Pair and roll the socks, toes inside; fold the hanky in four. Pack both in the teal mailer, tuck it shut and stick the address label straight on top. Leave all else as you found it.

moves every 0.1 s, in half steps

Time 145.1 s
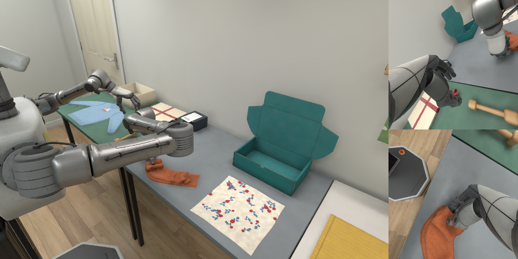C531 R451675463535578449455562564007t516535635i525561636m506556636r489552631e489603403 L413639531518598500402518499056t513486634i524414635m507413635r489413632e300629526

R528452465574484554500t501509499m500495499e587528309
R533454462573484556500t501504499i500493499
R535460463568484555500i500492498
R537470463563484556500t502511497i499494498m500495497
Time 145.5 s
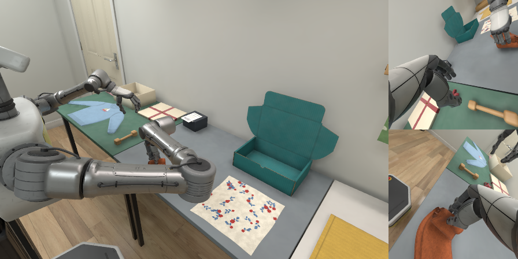C531 R456667458503600497433504574004t516535636i526556636m507555637r489552631e503610365 L413638530518598500402518500056t513486634i524414635m507413635r489413632e299629526

R541478462557484554500t503525492i497489495m499492496
R548486462552484551500t505536486i495484492m499489494
R547494464545484547500t505537483i495481491m499487493
R544500467539484544500t505536484
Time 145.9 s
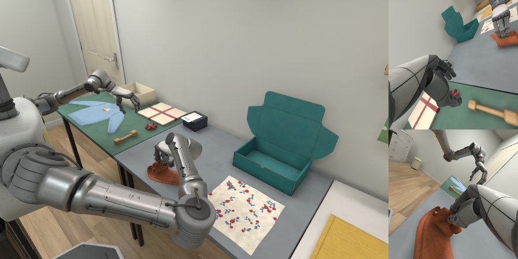C531 R464665452468590528432457560001t517540635i524558636m508556637r489552631e500622339 L413638530518598500402518499056t513486634i524414635m507413635r489413632e299629526

R540506468532484538500t504535484
R537512472526484531500t504535484i496479491
R533518475517482522500t504535484
R528522478512482517500t504535484
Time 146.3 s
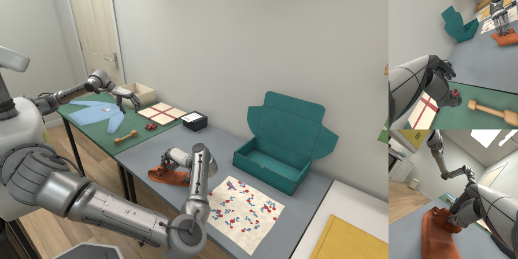C531 R470667447447576537437435543001t517540635i523557636m510556637r489552631e494637336 L413638530517598500402517499056t513486634i524414635m507413635r489413632e299629526

R522524483506482510500t504535483i497479490m496485492
R518524486501484504500t504535484
R510514492t504535484
Rt504535484
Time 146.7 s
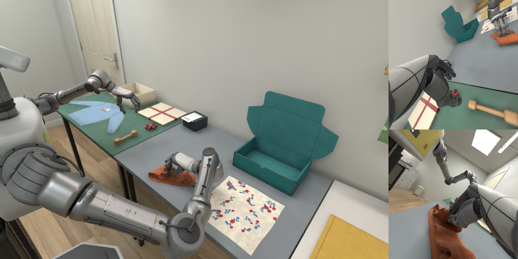C531 R473671444441574533436432536000t517540635i524558636m507556637r489552631e493641341 L413639530517598500402517499056t513486634i524414635m507413635r489413632e299629526

Rt504535484
Rt504535484
Rt504535484
Rt504535484
Rt504535484
R498498500t504535484
Rt504535484
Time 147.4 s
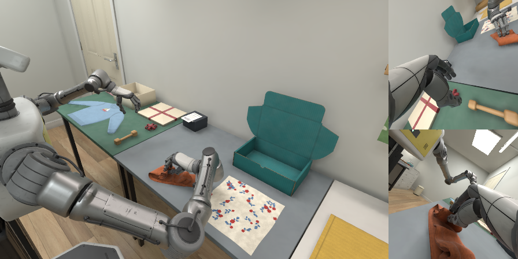C531 R473671444442574533436433536000t517540635i524558636m507556637r489552631e493640341 L413638530517598500402517499056t513486634i524414635m507413635r489413632e299629526

Rt504535484
Rt504535484
Rt504535484
R498496500t503530487i497482493m499489494r500503501
R496490501t500508495i500500498m500506498r500513502
R498482500t497482500i501521500m500524499r500530501
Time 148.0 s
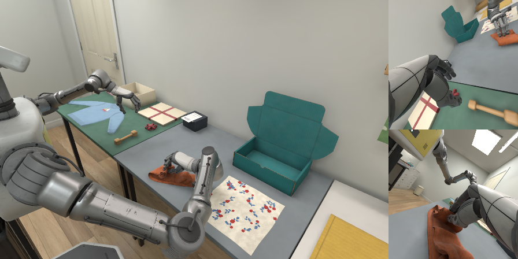C531 R473670445442574533436433536003t517541634i525560637m507560637r489559633e493640341 L413638530517598500402517499056t513486634i524414635m507413635r489413632e299629526

R505478495t496473500i501528499m499526500r500531500
R513474489t495470500i500528498m499520499
R520470484t498485499i500514498m499512498r500510499
R526462483t499496499i500503499e513472497
